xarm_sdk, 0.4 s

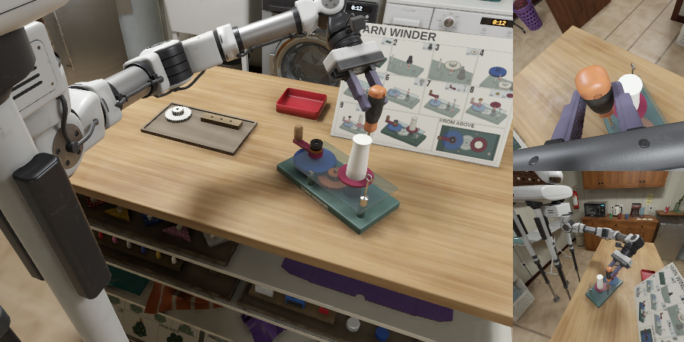R 690 -396 1046, -55 -61 -58, -75 67 1, 32. Base. Camera -59 -451 1470, 71 29 -64, 37 -93 -1
arm.set_servo_cartesian([690.5, -395.7, 1046.4, 179.4, -54.7, -131.3])
arm.set_gripper_position(250)
base.move(0.0, 0.0, 0.0)

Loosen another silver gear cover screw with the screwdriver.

arm.set_servo_cartesian([690.6, -395.6, 1040.5, 179.5, -54.2, -131.2])
arm.set_gripper_position(173)
base.move(0.0, -0.1, 0.0)
